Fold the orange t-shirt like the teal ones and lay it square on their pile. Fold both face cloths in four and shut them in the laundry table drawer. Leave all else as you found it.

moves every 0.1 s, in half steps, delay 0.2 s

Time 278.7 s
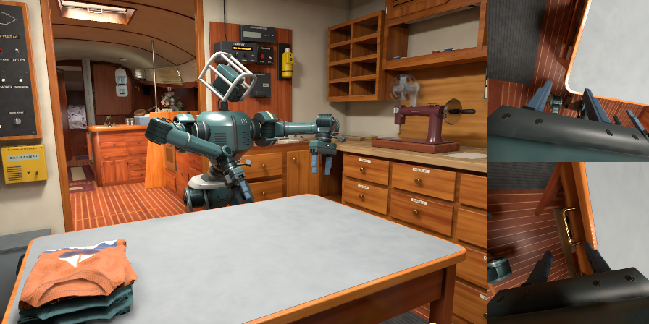C508 R499590581539584462538448424065e423517560 L578564591491598480413482454060e608524673

R455476489504504506500
R456478487504502508500
R472486490
R489496496
hold
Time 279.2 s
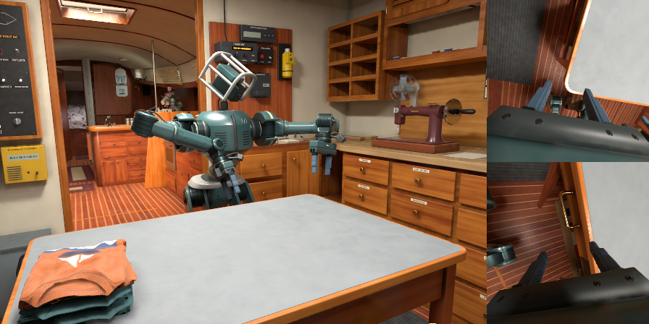C508 R488584579533587464539453421079e410511563 L578565591491598480413482454060e608524674

hold
hold
hold
hold
hold
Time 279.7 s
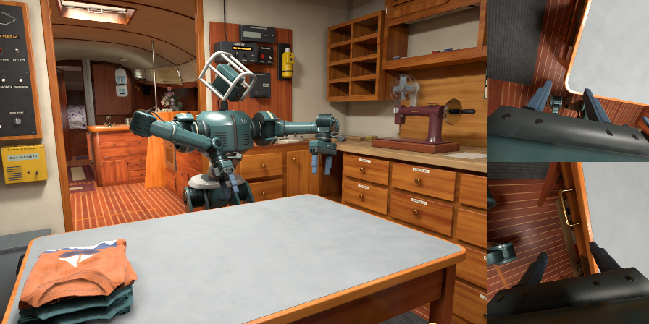C508 R488584578533587464539453421079e408510564 L578565591491598480413482454060e608524674

hold
hold
hold
hold
hold
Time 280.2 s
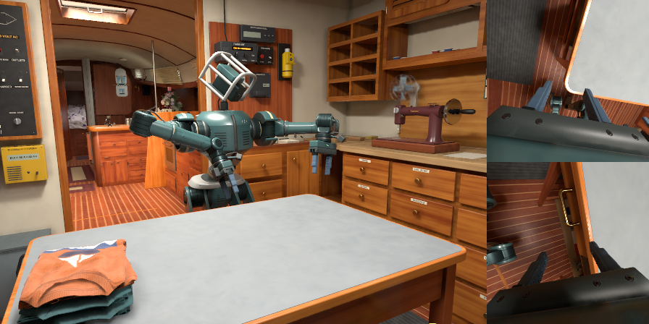C508 R488584578533587464539453421079e408510564 L578565591491598480413482454060e608524674

done
